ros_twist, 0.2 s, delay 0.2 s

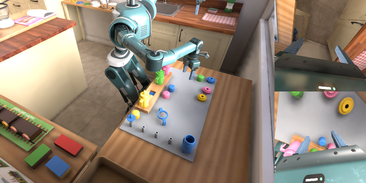R 468 -180 133, -1 0 -100, 57 -82 -1, 72. L 430 416 341, 0 0 -100, 0 100 0, 110. Base. Camera 441 -1120 791, -23 70 -68, 95 32 0

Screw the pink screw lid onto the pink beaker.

right_twist: {linear: {x: 0.178, y: 0.020, z: -0.073}, angular: {x: 0.00, y: -0.01, z: 2.00}}
right_gripper: {position: 0.072}
left_twist: {linear: {x: 0.000, y: 0.000, z: 0.000}, angular: {x: 0.00, y: 0.00, z: 0.00}}
left_gripper: {position: 0.110}
cmd_vel: {linear: {x: 0.000, y: 0.000}, angular: {z: 0.00}}
